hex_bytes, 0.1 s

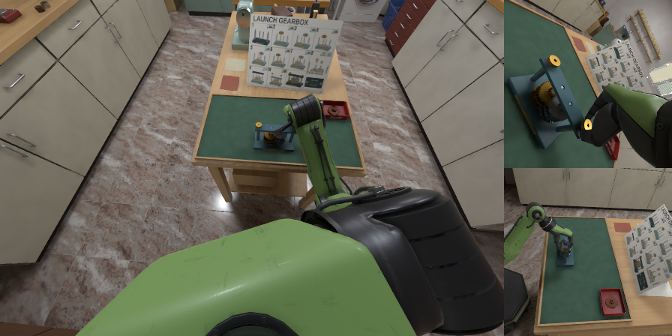R 167 511 440, 37 93 8, -26 2 97, 8, tips 14 30 124, 15 64 125, 6 43 71, -10 41 63. Base. Camera 639, 0 89 45, 100 0 0

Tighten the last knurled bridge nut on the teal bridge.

7F77FF7FD82D951A39FFF800800800800800800800800800800800800800800800
